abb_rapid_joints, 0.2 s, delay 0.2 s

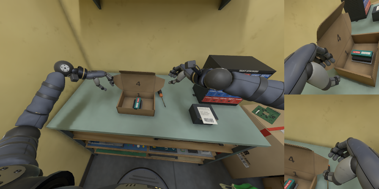R joints 97 55 -93 123 42 -48 100, 565 -96 265, 28 55 -79, 95 -7 29, 35, tips 15 21 124, 21 72 125, 4 71 125, -13 73 121, -27 75 109. L joints 35 51 -13 99 91 -75 -21, 545 267 186, 6 -32 -95, -68 69 -27, 34, tips 15 -22 124, 21 -72 125, 4 -71 125, -12 -72 121, -28 -74 109. Torso joints 707. Base. Head 7 46. Camera 130 8 570, 69 8 -72, 12 -99 0
T_ROB_R: MoveAbsJ [96.5,55.2,-93.2,122.6,41.9,-47.8,100.1], vmax, fine, tool0;
T_ROB_R: g_MoveTo 35.1;
T_ROB_R: Set_thumb [15.2,21.5,124.1];
T_ROB_R: Set_index [21.2,71.7,124.9];
T_ROB_R: Set_middle [4.2,71.4,125.1];
T_ROB_R: Set_ring [-12.9,72.7,121.3];
T_ROB_R: Set_little [-27.4,74.5,109.1];
T_ROB_L: MoveAbsJ [35.0,50.9,-13.0,99.1,90.5,-75.1,-21.2], vmax, fine, tool0;
T_ROB_L: g_MoveTo 34.4;
T_ROB_L: Set_thumb [15.1,-22.1,124.3];
T_ROB_L: Set_index [21.0,-71.6,125.0];
T_ROB_L: Set_middle [4.4,-71.4,125.0];
T_ROB_L: Set_ring [-12.5,-71.9,121.3];
T_ROB_L: Set_little [-27.8,-74.1,109.1];
Set_torso [706.9];
Set_base [0.0,0.0,0.0];
Set_head [6.9,45.8];

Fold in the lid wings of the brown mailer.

T_ROB_R: MoveAbsJ [97.9,51.1,-98.0,102.3,76.9,-32.5,74.9], vmax, fine, tool0;
T_ROB_R: g_MoveTo 35.0;
T_ROB_R: Set_thumb [15.3,22.0,124.2];
T_ROB_R: Set_index [21.2,72.5,124.9];
T_ROB_R: Set_middle [4.7,72.1,125.3];
T_ROB_R: Set_ring [-13.0,72.3,121.2];
T_ROB_R: Set_little [-27.5,74.4,109.1];
T_ROB_L: MoveAbsJ [35.0,52.9,-10.5,98.1,91.1,-74.1,-5.3], vmax, fine, tool0;
T_ROB_L: g_MoveTo 34.1;
T_ROB_L: Set_thumb [15.2,-22.5,124.2];
T_ROB_L: Set_index [21.0,-71.0,125.0];
T_ROB_L: Set_middle [4.4,-71.5,125.0];
T_ROB_L: Set_little [-27.7,-73.6,109.0];
Set_torso [708.3];
